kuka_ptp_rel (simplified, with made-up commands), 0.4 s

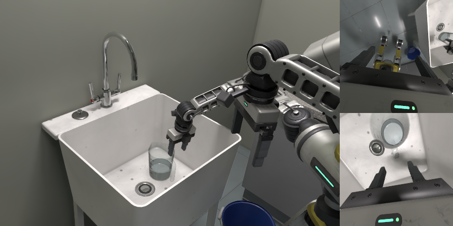R joints 63 91 -81 102 -101 71 80, 351 -509 770, 6 -12 -99, -91 -41 0, 60. L joints 152 3 -112 73 -27 98 -119, 341 -22 1175, 0 0 -100, 0 -100 0, 110. Torso joints 314. Camera 663 497 1604, -22 -82 -53, -97 21 7

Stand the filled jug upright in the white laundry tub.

R: PTP_REL {A1 4.31, A2 4.23, A3 7.66, A4 10.07, A5 -3.46, A6 11.30, A7 4.68}
